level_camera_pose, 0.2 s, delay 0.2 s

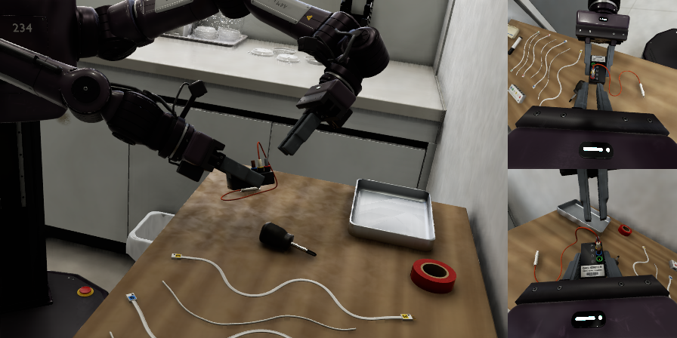R 35 373 821, 91 42 5, 23 -37 -90, 40. L 91 320 844, -56 71 -44, -23 38 90, 15. Camera 454, 4 40 92, 99 -10 0
R509593455591542505523463410040 L523580461444571456477538590015

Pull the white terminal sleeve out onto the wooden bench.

R509593455591542506523463410030 L518578460449574456477538590015
